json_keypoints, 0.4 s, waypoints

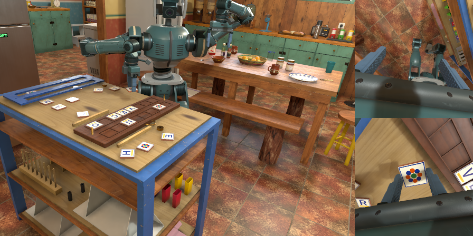R 448 -250 99, -1 0 -100, 95 31 -1, 49. L 349 228 310, 0 0 -100, 0 -100 0, 110. Base. Camera 1742 -310 557, -88 21 -43, 20 98 7
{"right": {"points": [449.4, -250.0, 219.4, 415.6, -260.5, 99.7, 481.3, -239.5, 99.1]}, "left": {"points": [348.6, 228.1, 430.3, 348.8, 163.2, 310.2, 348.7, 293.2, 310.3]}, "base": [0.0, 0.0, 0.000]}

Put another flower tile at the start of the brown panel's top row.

{"right": {"points": [514.5, -119.5, 217.7, 491.1, -138.8, 97.7, 537.2, -100.3, 97.6]}, "left": {"points": [348.7, 228.4, 430.2, 348.8, 163.3, 310.2, 348.7, 293.3, 310.1]}, "base": [0.2, 0.1, 0.000]}
